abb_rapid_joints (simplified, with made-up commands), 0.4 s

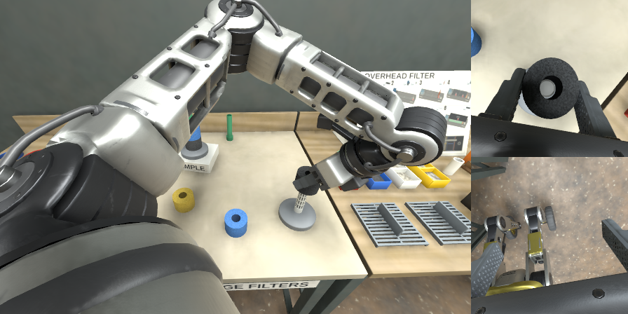R joints -16 125 43 121 -50 90 -131, 315 -252 1110, 0 0 -100, 0 -100 0, 110. L joints 112 30 -117 108 -88 102 -21, 413 221 958, 3 56 -83, 100 -5 0, 52. Torso joints 380. Base. Head 53 38. Camera 92 69 1265, 47 63 -62, 80 -60 0
T_ROB_R: MoveAbsJ [-15.7,125.0,42.5,120.7,-49.9,90.2,-131.2], v10, fine, tool0;
T_ROB_R: g_MoveTo 110.0;
T_ROB_L: MoveAbsJ [112.3,29.7,-117.5,108.2,-88.1,101.7,-21.0], v10, fine, tool0;
T_ROB_L: g_MoveTo 52.4;
Set_torso [379.7];
Set_base [0.0,0.0,0.0];
Set_head [53.0,38.0];

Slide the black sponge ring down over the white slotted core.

T_ROB_L: MoveAbsJ [105.4,28.2,-120.7,107.0,-93.9,96.8,-17.9], v150, fine, tool0;
T_ROB_L: g_MoveTo 52.2;
Set_base [-0.1,0.0,0.0];
